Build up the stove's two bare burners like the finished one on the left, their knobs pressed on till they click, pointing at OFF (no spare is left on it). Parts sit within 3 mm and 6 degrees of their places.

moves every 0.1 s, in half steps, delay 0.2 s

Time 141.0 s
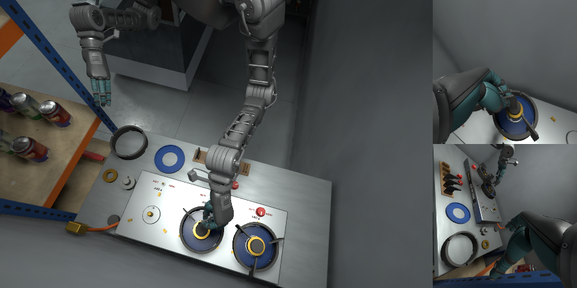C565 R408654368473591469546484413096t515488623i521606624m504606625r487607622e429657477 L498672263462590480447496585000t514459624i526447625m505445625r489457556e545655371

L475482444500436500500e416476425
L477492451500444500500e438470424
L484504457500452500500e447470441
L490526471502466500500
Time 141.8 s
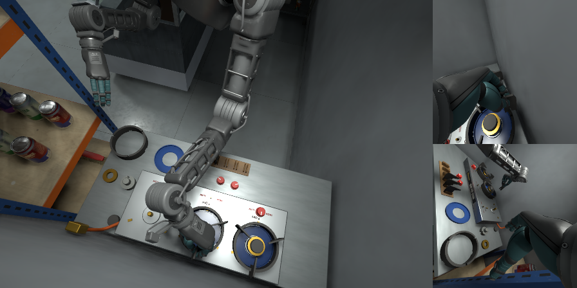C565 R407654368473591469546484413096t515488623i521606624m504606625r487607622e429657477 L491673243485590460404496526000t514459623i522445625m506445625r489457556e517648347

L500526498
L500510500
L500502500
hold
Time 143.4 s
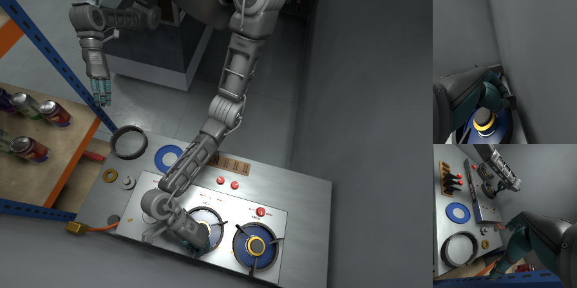C565 R408654368473591469546484413096t515488623i521606624m504606625r487607622e429657477 L490686243498590457403508521000t514459623i522445625m506445625r489457556e514647346

L500510500
L500506500
L500504500
L500504500
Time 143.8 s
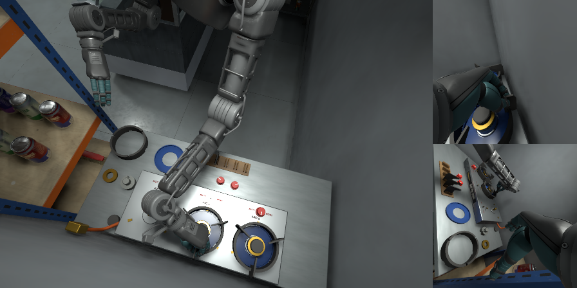C565 R408654368473591469546484413096t515488623i521606624m504606625r487607622e429657477 L490688243499590457403508521000t514459623i522445625m506445625r489457556e514647346

L500504500
L500504500
L500508500
L500510500t506465480i497520490
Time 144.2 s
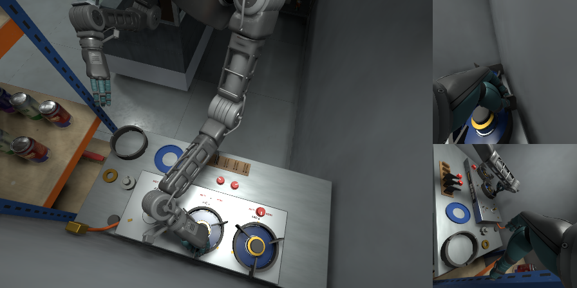C565 R408654368473591469546484413096t515488623i521606624m504606625r487607622e429657477 L490689243498590457403508521000t514459623i522445625m506445625r489457556e514647346

L500510500
L500508500
hold
Li494518491
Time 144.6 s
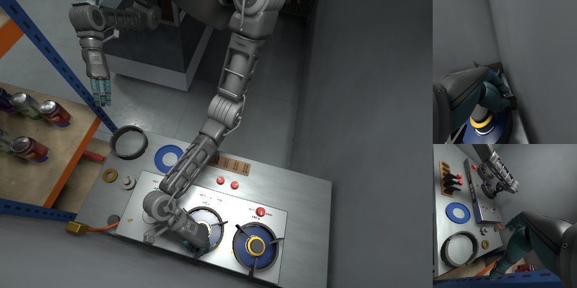C565 R408654368473591469546484413096t515488623i521606624m504606625r487607622e429657477 L490691243498590457403508521000t515459623i525446625m506445625r489457556e514647347

hold
hold
Lt502481492i497510496m499510495
Lt500501500i501500500m500501500
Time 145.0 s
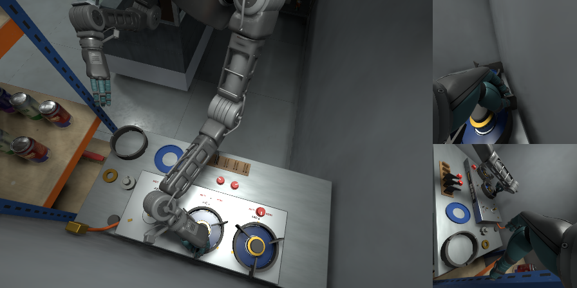C565 R408654368473591469546484413096t515488623i521606624m504606625r487607622e429657477 L490691243498590457403508521000t515459623i524446625m506445625r489457556e513647347

Lt500502500i501498500m500498500
Lt500503500i501496500m501496500
Lt500507500i501492500m500492500r500501502
Lt501508500i499493500m500492500r500501505
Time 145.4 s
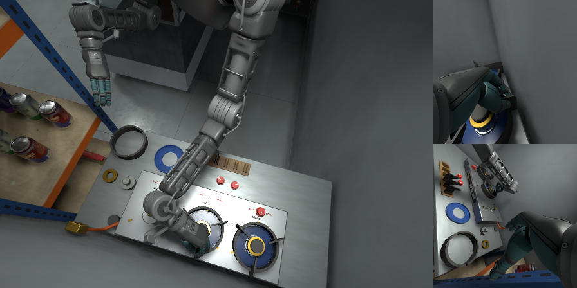C565 R408654368473591469546484413096t515488623i521606624m504606625r487607622e429657477 L490691243498590457403508521003t514462624i525444625m506444625r489457556e513647347

Lt501506500m500496500
Lr501501506
Lr501501505
Li499500500r501501504
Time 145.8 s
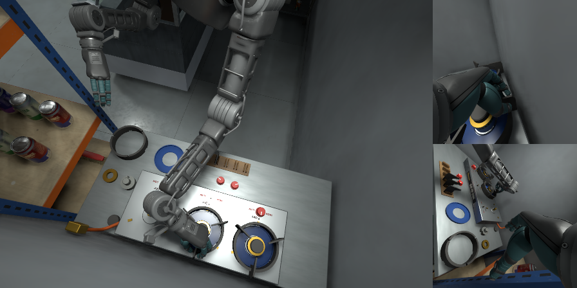C565 R408654368473591469546484413096t515488623i521606624m504606625r487607622e429657477 L490691243498590457403508521018t515469624i525437625m506436625r489458560e513647347

Lr500501503
hold
hold
hold
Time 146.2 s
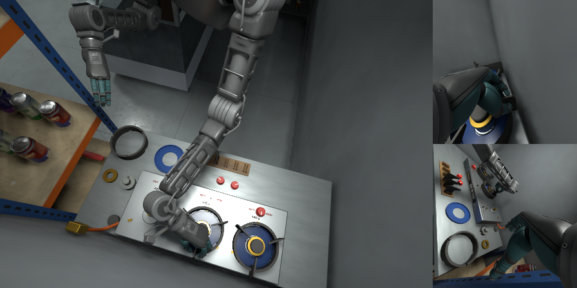C565 R408654368473591469546484413096t515488623i521606624m504606625r487607622e429657477 L490691243498590457403508521018t515470624i524437625m506437625r490460566e514647347

hold
hold
hold
hold
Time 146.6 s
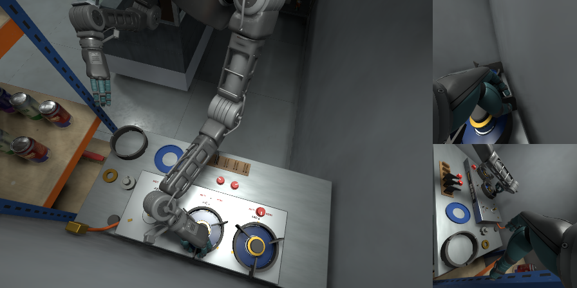C565 R408654368473591469546484413096t515488623i521606624m504606625r487607622e429657477 L490691243498590457403508521018t515470624i523437625m506437625r490460566e513647347

hold
hold
hold
hold
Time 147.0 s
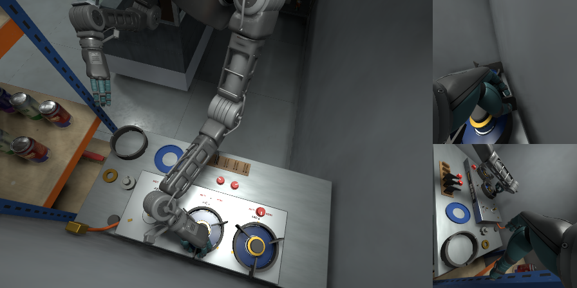C565 R408654368473591469546484413096t515488623i521606624m504606625r487607622e429657477 L490691243498590457403508521018t515470624i523437625m506437625r490460566e513647347

hold
hold
L500490500t500506500i500494500m500494500
L500478500t500513500i500487500m500487500
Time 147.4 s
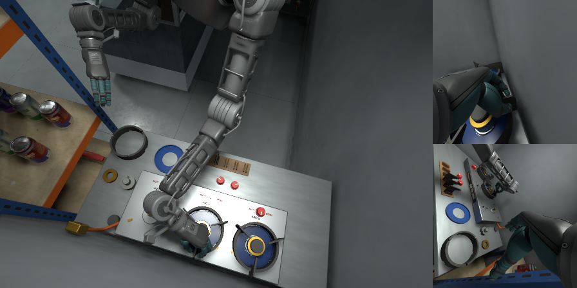C565 R408654368473591469546484413096t515488623i521606624m504606625r487607622e429657477 L490691243498590457403508521018t515470624i523437625m506437625r490460566e513647347

L500460500
L502446502500502500500
L509444513502510500500e527510510
L520454527506520498500
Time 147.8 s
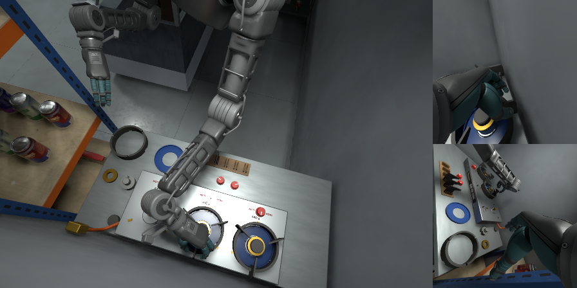C565 R408654368473591469546484413096t515488623i521606624m504606625r487607622e429657477 L490685243498590457403508521041t515481624i524425625m506425625r490460566e514647347

L535474548510532499500
L544496565514544497500
L551514579516554495500
L557522583516558493500e626512577
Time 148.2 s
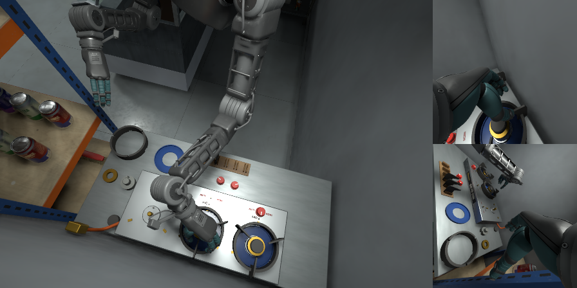C565 R407654368473591469546484413096t515488623i521606624m504606625r487607622e429657477 L495677251491593463408507539044t515483624i524424625m506424625r490460566e523651352

L557524585515560491500e632496576
L555524585515560489500e628480574
L553526587513560487500
L553526587513560487500
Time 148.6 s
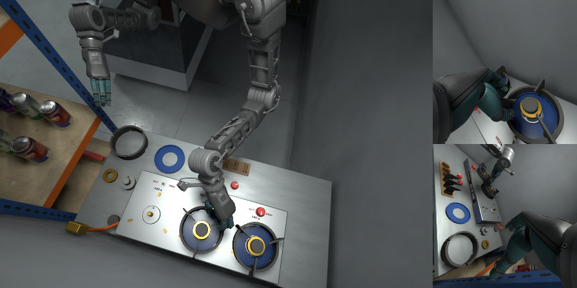C565 R408654368473591469546484413096t515488623i521606624m504606625r487607622e429657477 L507682270485597480435505575044t515483624i524424625m506424625r490460566e549654368

L555528587511560485500
L553528585509558482500e611422557
L549532581507554484500e597418546
L544538571505548486500e576424537
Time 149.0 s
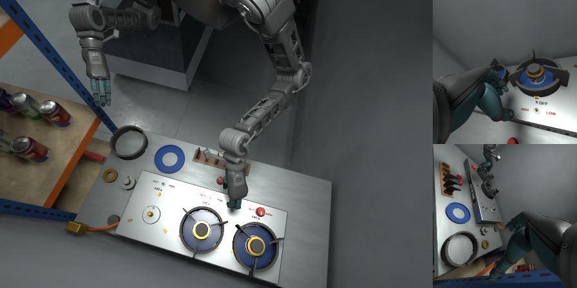C565 R408654368473591469546484413096t515488623i521606624m504606625r487607622e429657477 L519688289490599495475503597044t515483624i524424625m506424625r490460566e574644384

L533550554505534490500
L520560535502522492500
L509570517500512496500
L504576506
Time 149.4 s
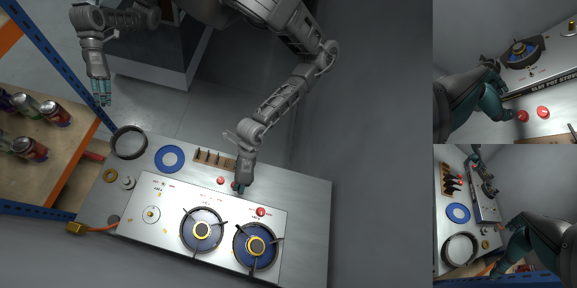C565 R408654368473591469546484413096t515488623i521606624m504606625r487607622e429657477 L528697304499600500506500600044t515483624i524424625m506424625r490460566e591628392

L502570500
L500560498
L500542500
L500526500
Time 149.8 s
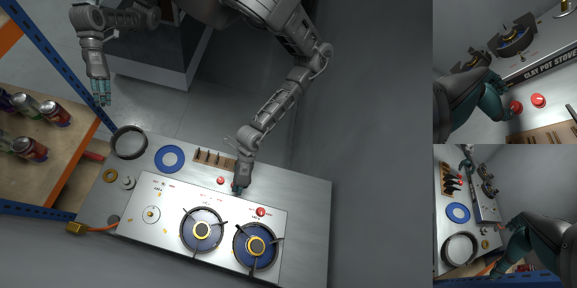C565 R408654368473591469546484413096t515488623i521606624m504606625r487607622e429657477 L528712305500600500510500600044t515483624i524424625m506424625r490460566e588631394

L500512500
hold
hold
hold
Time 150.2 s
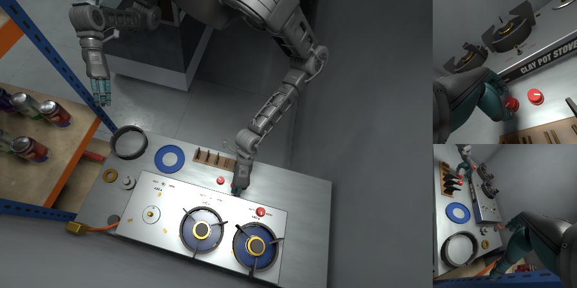C565 R408654368473591469546484413096t515488623i521606624m504606625r487607622e429657477 L528717305500600500510500600044t515483624i524424625m506424625r490460566e585634394

Le487510513
Le468522534
Lm501499501e455530543
Le449530543
Le448528541
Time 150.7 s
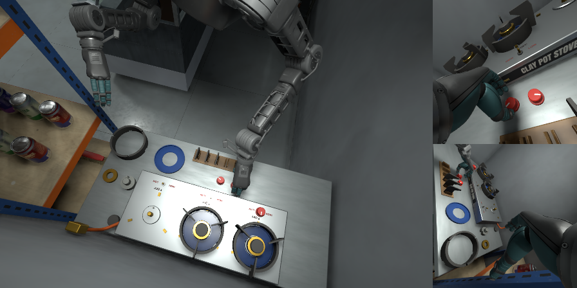C565 R408654368473591469546484413096t515488623i521606624m504606625r487607622e429657477 L528717305500600500510500600044t515483624i524424625m506424625r490460566e582636398

L500500500e444526539
Lm499500499e448524533
hold
L502500500
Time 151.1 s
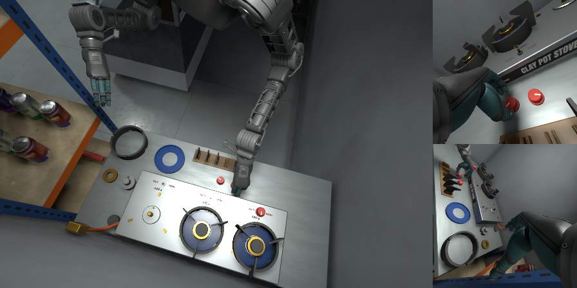C565 R408654368473591469546484413096t515488623i521606624m504606625r487607622e429657477 L528717305500600500510500600044t515483624i524424625m507424626r490460566e571642406

hold
hold
hold
L498506500t500496500i500504500m500504500
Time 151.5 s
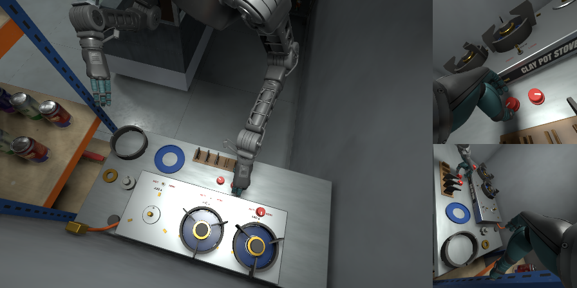C565 R408654368473591469546484413096t515488623i521606624m504606625r487607622e429657477 L529717305500600500510500600044t515483624i524424625m506424625r490460566e567644409

L500512500e504500492
L498520500t500496500i500504500m500504500e515496483
L500526500502500500500t500497500i500504500m500504500e519494477
L500522500t500497500i500504500m500504500e515496479
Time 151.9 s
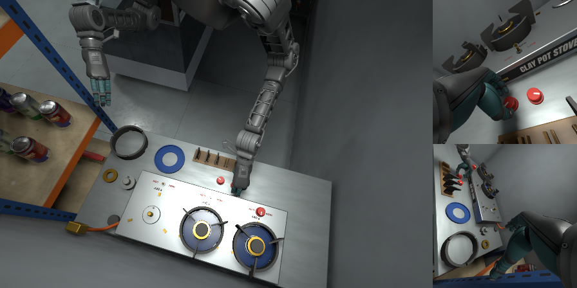C565 R407654368473591469546484413096t515488623i521606624m504606625r487607622e429657477 L528719305500600500510500600038t515480624i523427625m506427625r490460566e568644408

L498516500i500504500m500504500e511498485
L500508500t500497500i500504500m500504500e506498492
Lt500497500i500504500m500504500e502500498
L500500500i500504500m500504500
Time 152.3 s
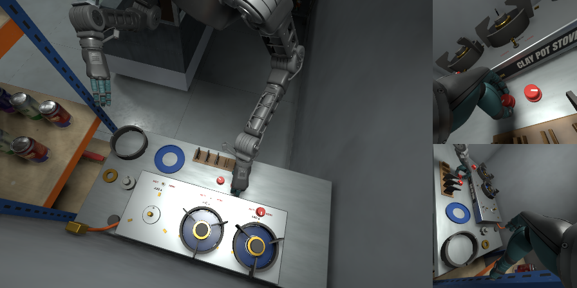C565 R408654368473591469546484413096t515488623i521606624m504606625r487607622e429657477 L528723305500600501510499600030t515477624i523432625m506432625r490460566e571643404

Lt500502500i500504500m500504500
Li500504500m501504500
Li500505500m501499500
Li500505500m500498500
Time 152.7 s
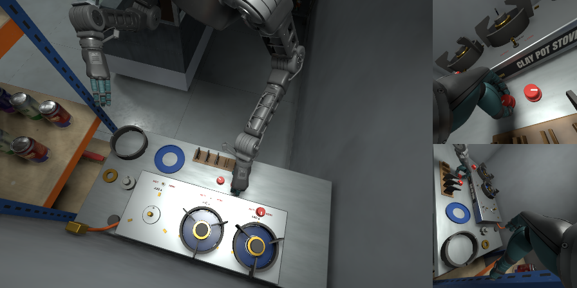C565 R408654368473591469546484413096t515488623i521606624m504606625r487607622e429657477 L528723305500600501510499600026t515477624i524436625m506436625r490460566e571643404

Lt500498500i500501500m500501500
Lt500492499i499502499m500504499r500500499
Lt501487498i499503498m500507498r500500497
Lt501486497i499505498
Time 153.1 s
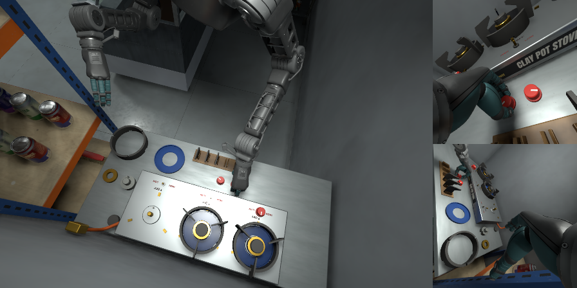C565 R408654368473591469546484413096t515488623i521606624m504606625r487607622e429657477 L528723305500600501510499600026t515478624i524439626m506436625r490460566e571643404

L500492500t501490498r500500497e510494495
L500480500m499506498r500500497e518488493
L500460498e522486497
L498446498500502500500r500500497e522484499
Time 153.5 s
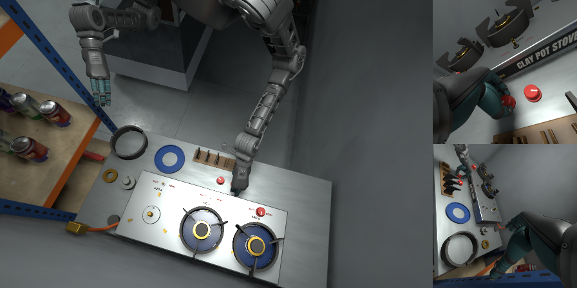C565 R407654368473591469546484413096t515488623i521606624m504606625r487607622e429657477 L528722305500600501510499600023t515476624i524438625m507437625r490460563e572643403

L488436493500506500500e525484489
L475432487500514500500r500499497
L459440476500524500500
L450452469500536500500
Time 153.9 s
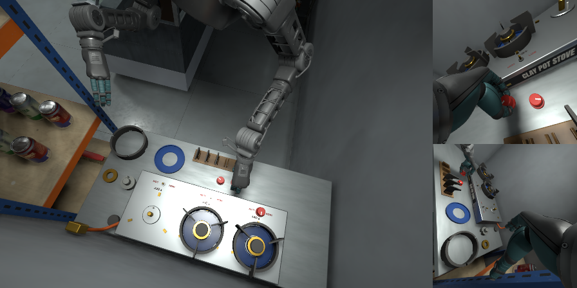C565 R408654368473591469546484413096t515488623i521606624m504606625r487607622e429657477 L526710304500600501513499599023t515476624i524438625m506437625r490460559e577639402

L448466467500546500500r500499498
L452476471500554500500
L465486478500558500500t500489498i499506499m500507498r500499499
L477490487500560500500t500488497i499507498m500507497r500498499
